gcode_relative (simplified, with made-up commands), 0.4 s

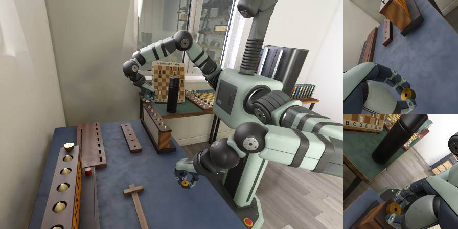R 455 -208 133, 1 -8 -100, -98 -21 1, 16, tips 12 25 104, 20 53 106, 5 53 105, -9 36 47. L 384 291 46, 0 0 -100, -58 81 0, 16, tips 13 -25 104, 20 -52 105, 6 -53 105, -8 -35 47. Base. Camera 562 669 463, -25 -88 -41, -97 23 10

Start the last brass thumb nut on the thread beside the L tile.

T1 G91 G1 X0.0 Y0.0 Z0.0 A0.0 B0.0 C0.0 S0.6
T2 G91 G1 X33.3 Y-63.6 Z36.7 A-0.3 B0.1 C29.2 S1.0
